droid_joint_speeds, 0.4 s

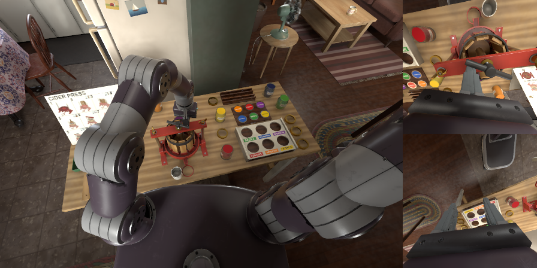R joints 59 1 28 118 1 33 -60, 210 -435 379, 0 1 -100, 0 100 1, 60. L joints -17 35 31 79 -1 34 12, 480 62 267, 1 1 -100, 11 99 1, 0. Torso joints 908. Base. Camera 10 -2 967, 50 0 -87, -1 -100 0

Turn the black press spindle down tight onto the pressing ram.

[0.02, -0.01, 0.00, 0.01, 0.01, 0.00, -0.03, 0.36, -0.02, -0.08, 0.05, 0.09, 0.00, -0.07, 0.02, 1.00, 0.000, 0.000, 0.000, 0.000]
